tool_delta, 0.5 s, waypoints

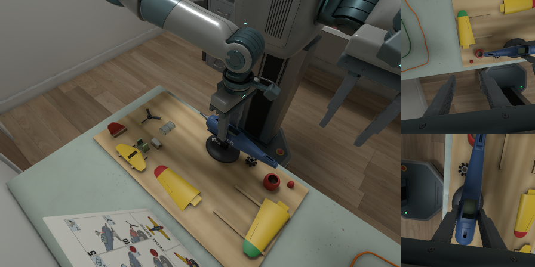R 89 519 416, 0 100 0, -69 0 -72, 42. L 268 322 267, 0 100 1, -74 0 67, 54. Base. Camera 1427, 2 79 62, 100 -2 0

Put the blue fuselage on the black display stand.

R497507487500500500490 L499500500 B500500500
